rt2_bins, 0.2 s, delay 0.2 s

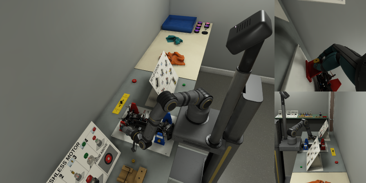R 500 219 48, 58 -47 -66, 75 0 66, 6, tips 13 25 104, 14 52 106, 5 37 56. Base. Camera 74 823 1066, 32 -66 -68, -92 -39 -6

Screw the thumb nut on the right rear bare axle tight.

0 129 129 128 128 187 127 223 128 127 128 128 130 128 128 128 128 128 128 128
